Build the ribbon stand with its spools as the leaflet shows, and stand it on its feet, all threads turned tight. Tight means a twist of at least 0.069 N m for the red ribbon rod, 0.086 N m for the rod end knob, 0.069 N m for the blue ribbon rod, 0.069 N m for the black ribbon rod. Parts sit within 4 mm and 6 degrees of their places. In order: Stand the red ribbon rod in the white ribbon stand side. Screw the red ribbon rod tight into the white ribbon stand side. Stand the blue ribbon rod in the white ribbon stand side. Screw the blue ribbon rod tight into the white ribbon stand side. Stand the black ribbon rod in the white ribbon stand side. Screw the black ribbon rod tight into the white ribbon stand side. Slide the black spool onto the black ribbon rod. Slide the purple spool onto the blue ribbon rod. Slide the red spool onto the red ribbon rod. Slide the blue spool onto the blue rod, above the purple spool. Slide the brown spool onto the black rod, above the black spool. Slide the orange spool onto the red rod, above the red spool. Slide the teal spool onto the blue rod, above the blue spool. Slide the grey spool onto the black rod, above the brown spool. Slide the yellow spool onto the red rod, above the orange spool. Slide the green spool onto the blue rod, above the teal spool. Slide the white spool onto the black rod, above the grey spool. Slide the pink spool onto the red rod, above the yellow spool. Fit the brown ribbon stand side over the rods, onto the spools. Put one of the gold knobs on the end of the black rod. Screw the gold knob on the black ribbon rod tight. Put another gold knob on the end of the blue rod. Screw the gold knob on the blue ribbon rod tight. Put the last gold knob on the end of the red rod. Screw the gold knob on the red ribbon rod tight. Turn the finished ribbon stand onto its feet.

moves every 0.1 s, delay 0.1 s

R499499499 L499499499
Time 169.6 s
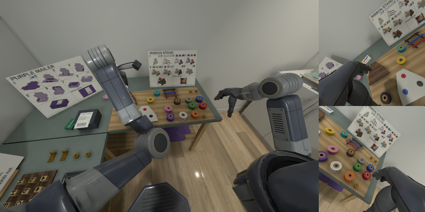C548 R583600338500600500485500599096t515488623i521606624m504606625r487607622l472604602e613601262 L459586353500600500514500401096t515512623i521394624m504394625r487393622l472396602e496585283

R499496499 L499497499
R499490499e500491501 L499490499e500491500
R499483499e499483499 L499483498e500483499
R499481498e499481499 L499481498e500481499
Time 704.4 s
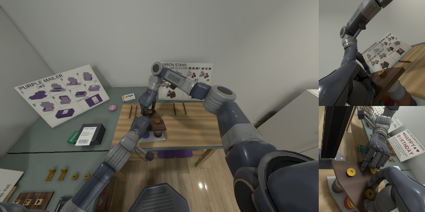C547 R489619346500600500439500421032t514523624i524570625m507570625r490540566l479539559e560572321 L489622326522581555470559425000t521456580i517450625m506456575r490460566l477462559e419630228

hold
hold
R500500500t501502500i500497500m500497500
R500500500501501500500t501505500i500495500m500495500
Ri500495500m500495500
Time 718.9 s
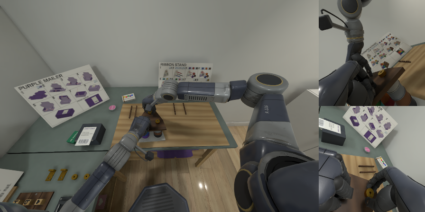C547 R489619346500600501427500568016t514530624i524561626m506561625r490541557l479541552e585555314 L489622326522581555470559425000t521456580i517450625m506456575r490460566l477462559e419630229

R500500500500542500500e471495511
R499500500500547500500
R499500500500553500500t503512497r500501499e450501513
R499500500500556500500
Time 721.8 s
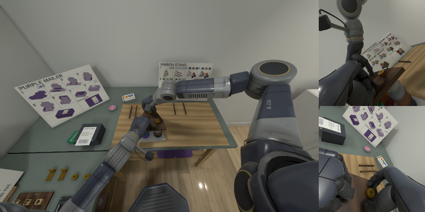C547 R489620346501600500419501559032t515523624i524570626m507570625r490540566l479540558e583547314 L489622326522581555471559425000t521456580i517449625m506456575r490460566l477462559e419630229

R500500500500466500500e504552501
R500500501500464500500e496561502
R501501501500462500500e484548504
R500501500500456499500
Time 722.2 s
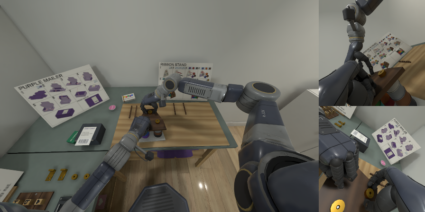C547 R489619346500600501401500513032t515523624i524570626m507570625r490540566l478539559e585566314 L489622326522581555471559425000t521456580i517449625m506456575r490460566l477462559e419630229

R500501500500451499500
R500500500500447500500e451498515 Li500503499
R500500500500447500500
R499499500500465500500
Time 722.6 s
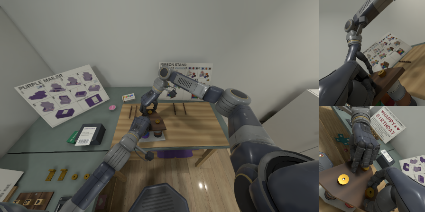C547 R489620346500600500417500444032t515523624i524570626m507570625r490540566l478539559e569573319 L489623326522581555471559425000t521456580i517450625m506456575r490460566l477462559e419630229

R499499499500487499500
hold
R502500501
Rt500503501i500495500m500496500
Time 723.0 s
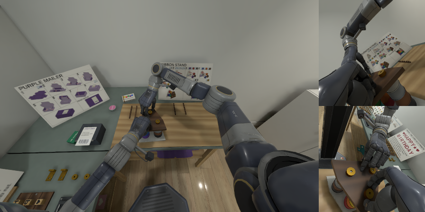C547 R489620346500600500439500421032t515523624i524570626m507570625r490540566l478539559e559572321 L489623326522581555471559425000t521456580i517449625m506456575r490460566l477462559e419630229

Rt500504501i500494500m500495500
Rt500505500i500494500m500495500
R501501500501501500500t500506500i500493500m500495500 Li501505498
Rt500506500i500494500m500495500
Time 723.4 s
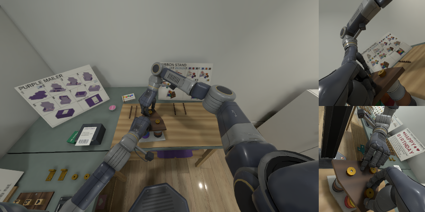C547 R489620346500600500439500421024t515527625i524565626m507566625r490540566l478539559e559572321 L489623326522581555471559425000t521456580i517449625m506456575r490460566l477462559e419630229

R501500500500501500500t500501500i500493500m500494500
Rt501504499i499497499m500498499
R501501501500501500500t501509497i499495498m499497498r500500499l500500499
R501501501500504500500t502515496i498494497m499495497r500500497l501500497
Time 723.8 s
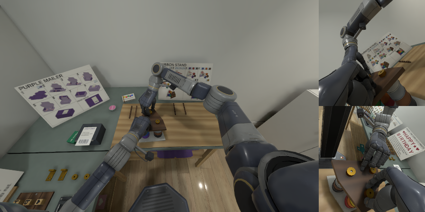C547 R489620346500600501438501422019t515528625i525561627m507562626r490540566l478539559e560572321 L489623326522581555471559425000t521456580i517449625m506456575r490460566l477462559e419630229

R501500500500521500500t501515496i498492497e524503496
R501500500500541500500t501513496m500494497r500500497l501501497 Li500504498
R501500500500551501500r500500497l501501498e550503487
R500500501501553501500l501501498e546493486
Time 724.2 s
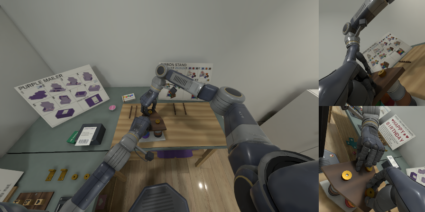C547 R489620346501600501422501438017t514530624i524561626m506563625r490540563l479539557e570573319 L489623326522581555471559425000t521456580i517449625m506456575r490460566l477462559e419630229

R500499501501548501500r500500497l500500498e537481488
R500499500500542501500
R500500500500539501500r500500497l500500498
R500500501500536501500e507473498
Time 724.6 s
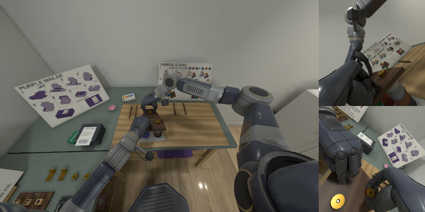C547 R489620346501600500401501515017t514530624i524561626m506563625r490540560l479540554e585567314 L489623326522581555471559425000t521456580i517449625m506456575r490460566l477462559e418630229

R501499501500534501500e497467501
R501500500500534500500r499501499l500501499
R501500500500536500500
R501500500500539500500e480490508
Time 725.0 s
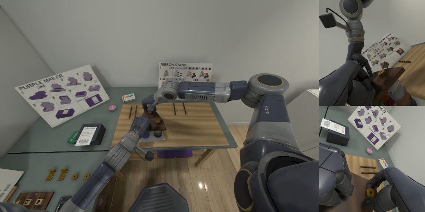C547 R489620346500600500422500563017t514530624i524561626m506563625r490540558l479540552e585555314 L489623326522581555471559425000t521456580i517449625m506456575r490460566l477462559e419630229

R500499501500541500500r500501499l500501499
R500500501500546500500e462499513
R501500501500553500500e451500513
R501499501501556500500r500502499
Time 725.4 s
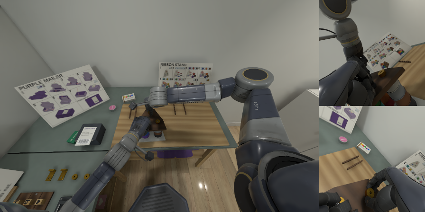C547 R489620346500600500475500597017t514530624i524561626m506563625r490541557l478542551e573553319 L489623326522581555471559425000t521456580i517449625m506456575r490460566l477462559e418630229

R501499500501557500500e446510507
R501500500500557500500e448510503
R501500500499556499500e448494498 Le500500499
R501499499500540499500e462484495
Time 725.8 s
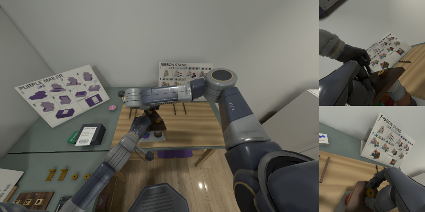C547 R489620346499600501557500583017t514530624i524560626m506563625r490543556l478542551e551557322 L489623326522581555471559425000t521456580i517449625m506456575r490460566l477462559e419630228

hold
R501499500500503500500
hold
Rt503512497i499494498m500495498
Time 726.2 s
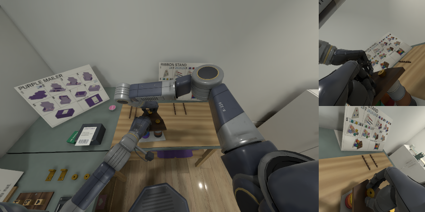C547 R489620346501600501582499557017t514530624i524560626m506563625r490543556l478542551e541552320 L489622326522581555471559425000t521456580i517450625m506456575r490460566l477462559e419630228

Rt501505499i500497499m500498499 Li500503499
Rt500499500i500501500m500501500
R501500500500499500500t500498500i500502500m500502500
R501500500500498500500t500497500i499503500m500503500
R501500500500482500500t500496500i500504500m500504500
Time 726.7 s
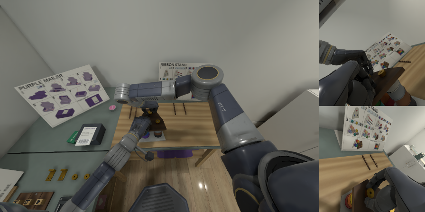C547 R489620346501600501581499558021t514528624i524562626m506565625r490543556l478542551e541552321 L489623326522581555471559425000t521456580i517449625m506456575r490460566l477462559e419630228

R501500500499461500500t500495500i500508500m500504500r500499502l500499501e529487501 Li501504498
R502500500499449500500t501497500i500506500m500503500r500498506l501498505
R502500500500444500500m500502500r500499504l500499504e550486497
R500500500500443501500r500497504l500499503
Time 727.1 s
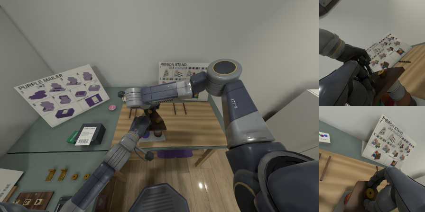C547 R489619346501600500544499590031t514523624i524569626m507569625r490542558l478541552e552548321 L489622326522581555471559425000t521456580i517449625m506456575r490460566l477462559e419630229

R500500499499444500500r500498504l500500502e554493490
R500500499499449500500
R500500500500456501500l500500502e537495488
R500500500500460501500r500500502l500500502e526493489
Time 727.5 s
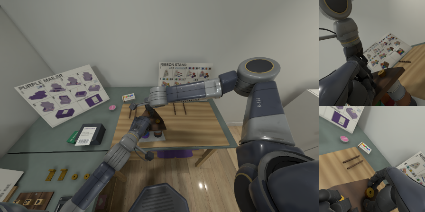C547 R489620346501600500456500590032t515523624i524570626m507570625r490539564l478540556e574545317 L489622326522581555471559425000t521456580i517449625m506456575r490460566l477462559e419630229

R500500500499464501500r500501501
R500499501499468501500r500501501l501500502
R500499502500470501500r500501501
R500499501500469501500e512536500
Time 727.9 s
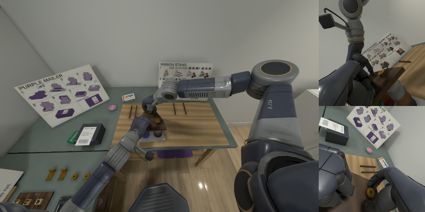C547 R489620346501600500416501555032t515523624i524570626m507570625r490540565l479540559e583545314 L489622326522581555471559425000t521456580i517449625m506456575r490460566l477462559e419630229

R500500501500466500500l500499501e506556501
R500500501500464500500e496564502
R500501500500462500500e483556503 Li500504498
R501501500500456499500e470536507
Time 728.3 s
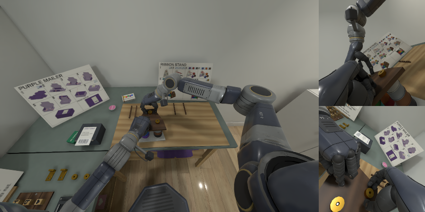C547 R489619346500600500400500507032t515523624i524570626m507570625r490540566l479539560e585567314 L489622326522581555471559425000t521456580i517449625m506456575r490460566l477462559e419630229

R501501500500449499500
R500501500500445500500
R499500500500447500500e446483515
R499499500501465499500
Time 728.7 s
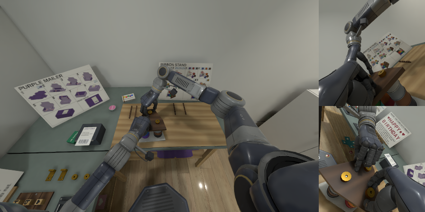C547 R489620346500600500424499435032t515523624i524570626m507570625r490540566l479539560e569576318 L489623326522581555471559425000t521456580i517450625m506456575r490460566l477462559e419630228

R500498500501487499500
Li500503499
hold
Rt500503500i500496500m500497500
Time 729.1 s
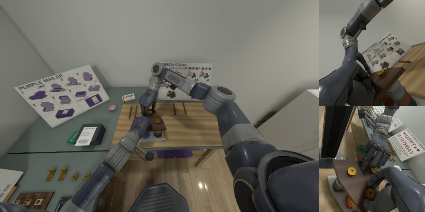C547 R489620346500600500439500421032t515523624i524570626m507570625r490540566l479539560e559572321 L489623326522581555471559425000t521456580i517449625m506456575r490460566l477462559e419630228

Rt500505500i500494500m500495500
Ri500494500 Li500504498
R500500501500501500500t500504500i500494500m500495500
Rt500504500i500494500m500495500
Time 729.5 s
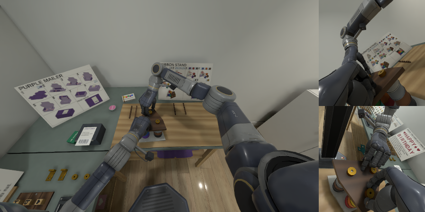C547 R489620346500600500439501421022t515527624i524564626m506565625r490540566l479539560e559572321 L489623326522581555471559425000t521456580i517449625m506456575r490460566l477462559e419630228

R500500500500501500500t500504500i500493500m500495500
Rt500501500i500497499m500499500
R501501500500501500500t501507498i499496498m500498499r500500499l500500499
R501501500500504500500t501512496i499494497m499497498r500500497l501500497
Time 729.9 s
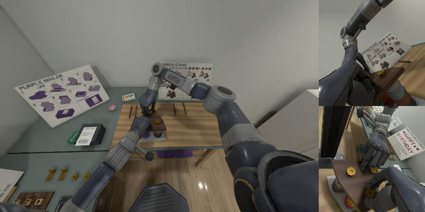C547 R489620346500600500438501422019t515528625i524561627m507562626r490540566l479539560e560572321 L489623326522581555471559425000t521456580i517449625m506456575r490460566l477462559e419630228

R501501501501521500500t501514496i498493498m499495498
R501500500501541500500r500500497l501501497e544507491
R501500500500550501500t502513497i498492498m500494498r500500497l501500497
R501500500500551501500i499491497r500500497e544498486
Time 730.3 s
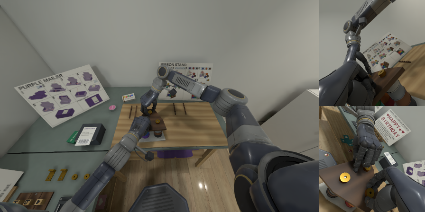C547 R489620346501600501411502454017t514530624i524562626m506562625r490540563l479539556e570574319 L489622326522581555471559425000t521456580i517449625m506456575r490460566l477462559e419630229

R500500500500548501500r500500497l500500498
R500500500501543501500
R501500500501540501500r500500497l500500498e516480495
R501500500500538501500e508483498
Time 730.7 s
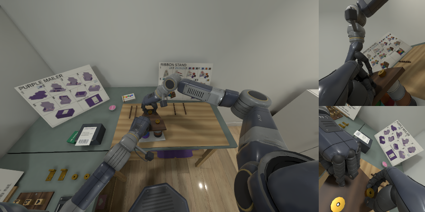C547 R489620346501600501402501522017t514530624i525561626m506562625r491540560l479539554e585571313 L489623326522581555471559425000t521456580i517449625m506456575r490460566l477462559e419630228

R500500500500538500500r500501498l500501498
R500500500500538500500
R500500500500540500500
R500500500500543501500r499501499l500501499
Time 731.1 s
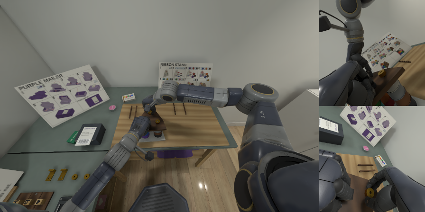C547 R489620346501600500430500572017t514530624i525561626m506562625r491541557l479540552e586565314 L489623326522581555471559425000t521456580i517449625m506456575r490460566l477462559e419630229

R500500500500545501500
R500500500500550500500e456501514
R500500501500555500500r500502499l500501500 Le499500500
R500500501500557500500e444503510
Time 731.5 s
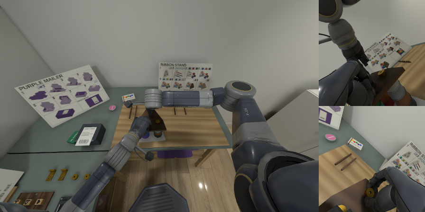C547 R489620346500600500495500600017t515530624i525561626m506562625r490542557l478541551e572566319 L489623326522581555471559425000t521456580i517449625m506456575r490460566l477462559e419630228

R501500500500557499500e443500505 Le500502500
R501501500500557499500e446482502
R501500500500550499500e454471498
R500499500500528500500
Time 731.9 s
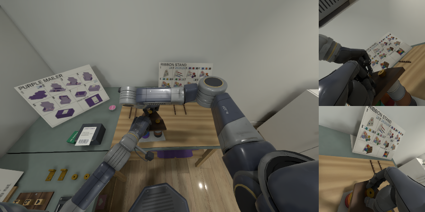C547 R489620346500600501572499570017t514529624i525561625m506561625r490543556l478542551e549563322 L489622326522581555471559425000t521456580i517449625m506456575r490460566l477462559e419630229

R501500500500509500500 Li501504498
hold
hold
Rt502509498i499495499m500497499e500494500
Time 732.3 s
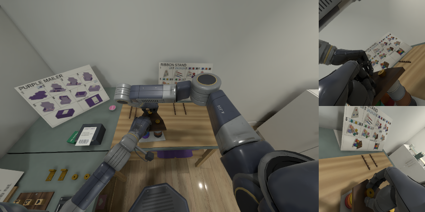C547 R489620346501600501582499557017t514529624i525561626m506562625r490543556l478542551e542559321 L489623326522581555471559425000t521456580i517449625m506456575r490460566l477462559e419630228

R500500500500499500500t500502500i500499500m500499500 Le500501500
Rt500499500i500501500m500501500e498490499
R500500500500495500500t500498500i500502500m500502500
R500500501500476500500t500497500i500504500m500504500e517487501 Li500504498
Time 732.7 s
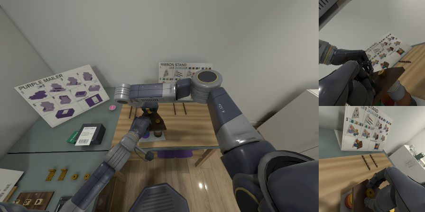C547 R489620346501600501582499558019t514528625i525562626m506562626r490543556l478542551e542556321 L489622326522581555471559425000t521456580i517449625m506456575r490460566l477462559e419630229

R501500500499456500500t500495500i500507500m500506500r500499501l500500501
R502500499499446500500m500507500r500497503l501498503
R501500500500444500500t501498500i499504500m500504500r500498506l501497504
R501500500500444500500r500500505l500499504e555493492
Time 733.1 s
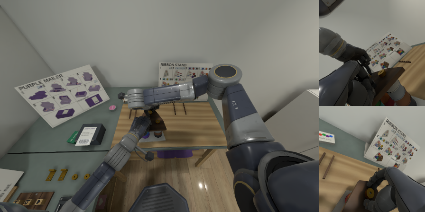C547 R489620346501600500528499596031t514523625i525569626m506570626r490541558l478541553e555552321 L489623326522581555471559425000t521456580i517449625m506456575r490460566l477462559e419630229

R500500500499445500500r500500503l500500503
R500500500499450500500r500500502l500500503e545499488
R500499500500456501500r500500502
R501500500500460501500r500500502
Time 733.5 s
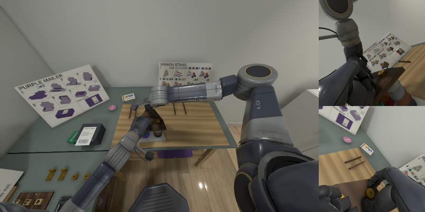C547 R489620346502600500459501591032t515523625i524570626m506570626r490541562l478540557e576550317 L489622326522581555470559425000t521456580i517449625m506456575r490460566l477462559e419630229

R501500500499464501500r500500502l500500502e519504492
R500499501499466501500r500500502
R500499502500467501500l501500501
R499499501500466501500r500499501e505535500
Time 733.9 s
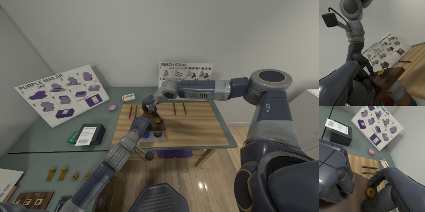C547 R489620346501600501413501549032t515523625i524570626m506570626r490541565l478539559e585552314 L489622326522581555471559425000t521456580i517449625m506456575r490460566l477462559e419630229

R500500501500465500500e497550501
R500500500500464500500e487554502
R500501500500460500500e475543505
R501501500500452499500
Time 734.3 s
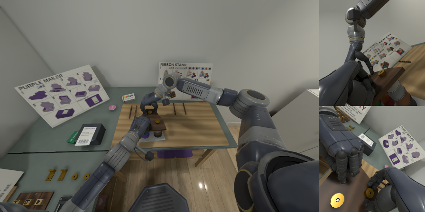C547 R489620346500600500400500497032t515523625i524570626m506570626r490540566l479539559e584571314 L489622326522581555471559425000t521456580i517449625m506456575r490460566l477462559e418630229

R500501500500446499500
R499500500500444499500e446486515
R499499500500457500500
R500499500500479500500
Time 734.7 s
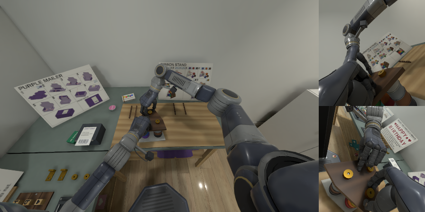C547 R489620346500600500431500427032t515523625i524570626m506570626r490540566l479539559e565575319 L489622326522581555471559425000t521456580i517449625m506456575r490460566l477462559e419630228

hold
hold
hold
R500500501t500506500i500493500m500494500
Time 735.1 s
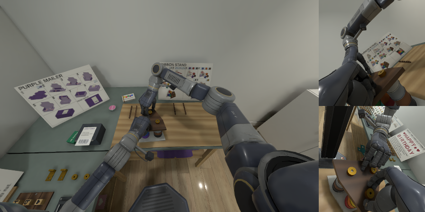C547 R489620346500600500439500421032t515523625i524570626m506570626r490540566l479539559e559573320 L489623326522581555471559425000t521456580i517449625m506456575r490460566l477462559e419630228

R500500501501501499500
Rt500506500i500493500m500494500
R501500500500501500500t500505500i500493500m500494500
Rt500500499i500498499m500494499
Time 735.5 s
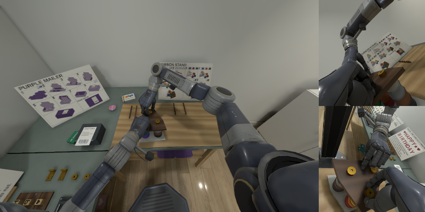C547 R489620346501600501438501421020t515529625i524564626m506564626r490540566l479539559e559573321 L489623326522581555471559425000t521456580i517449625m506456575r490460566l477462559e419630228

R500500500500501500500m500494500
R500500500500501500500t500507498i499494498m500498499
R501500500500505500500t501513497i499492498m500497498r500500498l500500498e507499499
R501500501500523500500r500500497e527503495
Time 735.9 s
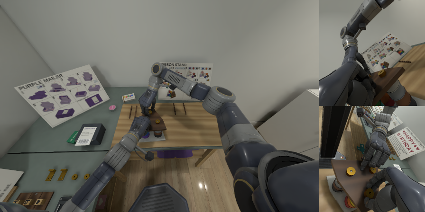C547 R489620346501600500437501423018t515529624i524562626m506561626r490540566l479539559e560573321 L489623326522581555471559425000t521456580i517449625m506456575r490460566l477462559e419630228

R501500501501542500500m500496498l501500497 Li500503499
R501500500501551501500i498492498r500500497e550507486
R501500500500552501500t502513497i498491498m500494498r500500497l501500498
R501500500500547501500t503514496m499494497l500500498e534493488
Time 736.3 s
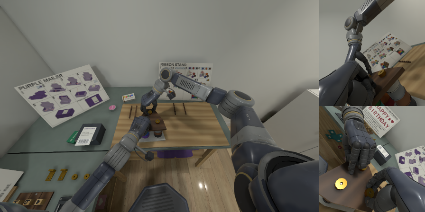C547 R489620346501600501403501474017t514530624i525562626m506562625r490540562l479540556e575575317 L489622326522581555471559425000t521456580i517449625m506456575r490460566l477462559e419630229

R500500500500542501500i498490497r500500497l500500498
R500500500501540501500l500500498 Li501504498
R500500500501538501500r500501497l500500498
R500500500500538500500e501490501
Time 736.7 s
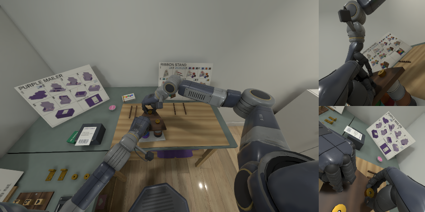C547 R489620346501600501407500537016t515530624i525561626m506561625r491540559l479540554e586570313 L489622326522581555470559425000t521456580i517449625m506456575r490460566l477462559e419630229

R500500500500538500500l500501498
R500500500500541500500r499501499
R500500500500544500500e474494512
R500500500500548500500
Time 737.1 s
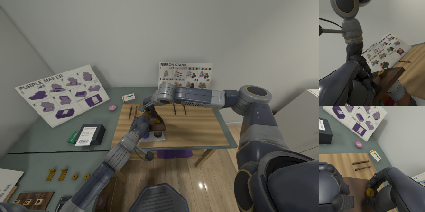C547 R489620346501600500438500578016t515530624i525561626m506561625r490541557l479540552e583567315 L489623326522581555471559425000t521456580i517449625m506456575r490460566l477462559e419630229

R500500500501552500500r500501499l500501499e452499515
R500500500501556500500 Li500504498e499499500
R500500500500557500500
R500501500500557500500e442495504
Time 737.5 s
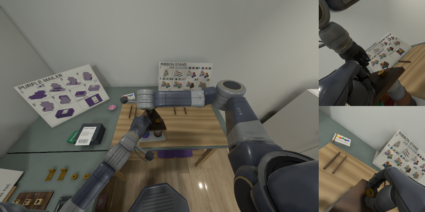C547 R489619346500600501510499599016t515530624i525561626m505561625r490542556l478541551e565566321 L489622326522581555470559425000t521456580i517449625m506456575r490460566l477462559e419630229

R500501499499557499500e445473501 Le500500499
R500500500500546499500e456470498
R500499500500524500500
R501499500499507500500
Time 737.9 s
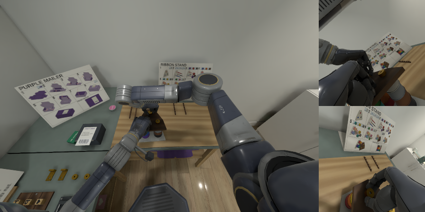C547 R489620347501600502581499559016t514530624i525561626m505561625r490542556l478542551e544560322 L489623326522581555471559425000t521456580i517449625m506456575r490460566l477462559e419630229

hold
hold
R500500500m501496499r500501499
Rt502511497i498492497
Rt501504499i499497499m500499499r500501500e499495500
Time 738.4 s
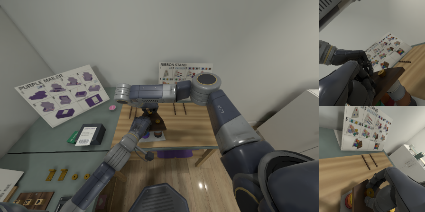C547 R489620346501600501582499557016t515530624i525561626m506561625r490542556l478542551e542559321 L489623326522581555471559425000t521456580i517449625m506456575r490460566l477462559e419630228

R500500500500499500500t500499500i500501500m499500500r500499501e499491500 Le499501500
Rt500498500i500502500m499502500e499490499
R500500500500497500500t500497500i500503500m500503500
R500500501499479500500t500496500i500504500m500505500e515489501 L500513502
